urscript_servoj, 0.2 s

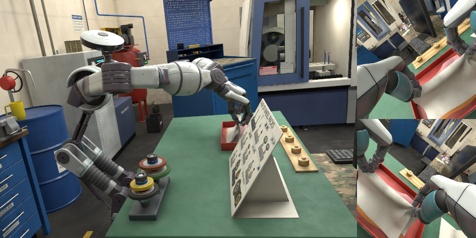R joints -38 123 62 97 76 -49 41, 839 -339 115, -1 0 -100, 100 9 -1, 0, tips 23 52 151, 30 72 154, 6 72 154. L joints 121 15 -89 83 58 -71 61, 858 -144 116, 1 0 -100, -97 22 -1, 0, tips 21 -50 154, 30 -62 155, 6 -66 155. Torso joints 388. Base. Camera 669 -1687 546, -9 96 -28, 99 6 -11
servoj([-0.6681, 2.1433, 1.0875, 1.6878, 1.3351, -0.8530, 0.7222]) # right
rq_move(255) # right
set_thumb([0.023, 0.052, 0.151]) # right
set_index([0.030, 0.072, 0.154]) # right
set_middle([0.006, 0.072, 0.154]) # right
servoj([2.1055, 0.2574, -1.5481, 1.4521, 1.0056, -1.2430, 1.0571]) # left
rq_move(255) # left
set_thumb([0.021, -0.050, 0.154]) # left
set_index([0.030, -0.062, 0.155]) # left
set_middle([0.006, -0.066, 0.155]) # left
set_torso([0.388])
set_base([0.000, 0.000, 0.0000])

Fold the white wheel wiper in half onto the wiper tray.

servoj([-0.7026, 2.1634, 1.1038, 1.6444, 1.3328, -0.8347, 0.7071]) # right
set_thumb([0.023, 0.062, 0.147]) # right
set_index([0.030, 0.063, 0.151]) # right
set_middle([0.006, 0.069, 0.152]) # right
servoj([2.0924, 0.2417, -1.5503, 1.4044, 0.9969, -1.2183, 1.0345]) # left
set_thumb([0.023, -0.071, 0.146]) # left
set_index([0.029, -0.048, 0.149]) # left
set_middle([0.007, -0.058, 0.151]) # left
set_base([0.000, 0.000, 0.0001])
